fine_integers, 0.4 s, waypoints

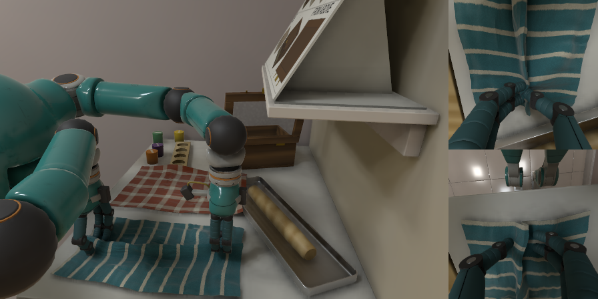R 295 -52 837, 1 1 -100, -4 100 1, 31, tips 0 -24 146, 12 24 146, -12 23 146. L 568 -37 856, -1 -2 -100, -3 100 -2, 0, tips 0 8 145, 12 -3 146, -12 -2 146. Base. Camera 648 -545 1269, -15 92 -37, 99 17 2
29455,-5223,83692,-660,31322,86,3057,0,-2431,14566,1152,2399,14620,-1151,2272,14637,56833,-3737,85559,511,-31328,276,0,0,775,14489,1151,-269,14638,-1152,-236,14602,0,0,0

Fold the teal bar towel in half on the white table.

29456,-5262,83379,-643,31344,42,1751,0,-1644,14572,1152,1761,14636,-1152,1618,14642,56858,-3739,85560,509,-31326,277,0,0,-1326,13326,1151,1452,13683,-1151,1389,13738,-12,9,1
